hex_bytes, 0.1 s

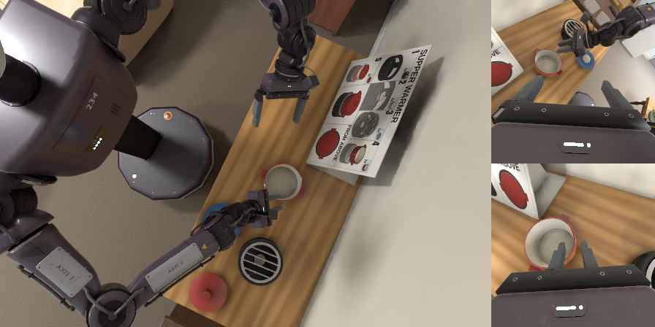R 108 1000 -40, 66 74 15, 13 9 -99, 28. L 85 787 185, -14 68 -72, -92 -36 -16, 110. Camera 1099, 0 100 9, 100 0 0

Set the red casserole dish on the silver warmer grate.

83E7FE86A800800800BDA800806800800800800000
